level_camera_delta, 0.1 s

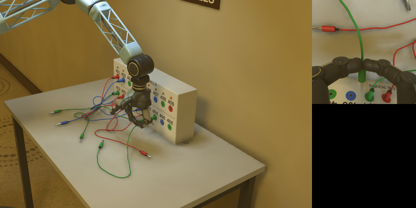R -59 786 1435, -5 100 8, -73 -9 67, 0, tips 0 -14 158, 30 126 155, 0 7 160, -30 126 155. Base. Camera 888, 1 43 90, 100 -3 0

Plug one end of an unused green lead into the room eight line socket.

R524515481498514504501t500503498i500500501m500495497 B500500500
